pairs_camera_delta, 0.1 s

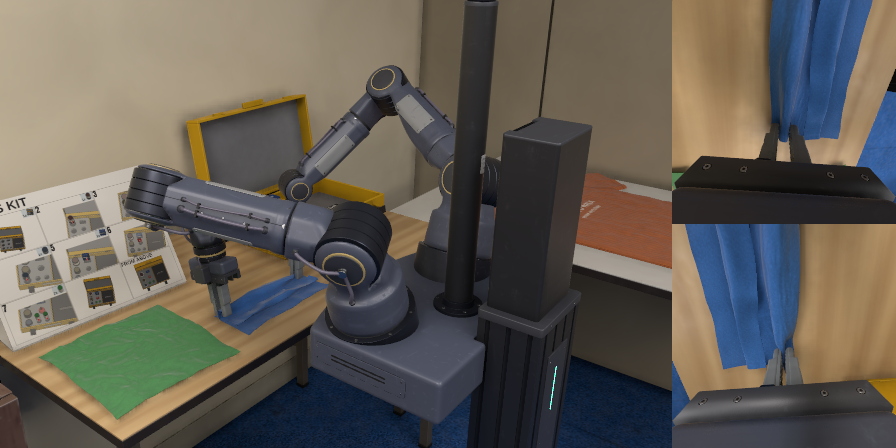R -96 119 1706, -1 92 38, -79 -24 56, 4. L -248 188 1531, 15 96 25, 77 4 -63, 15. Base. Camera 778, 0 -92 -38

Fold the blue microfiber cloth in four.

R: position x=+1 y=+1 z=+1 rotation rx=+0.0 ry=+0.0 rz=-0.1 grip=+2 | L: position x=+0 y=+1 z=+0 rotation rx=+0.5 ry=+0.1 rz=-0.2 grip=-7 | base forward=+0 left=+0 turn_left=+0.0
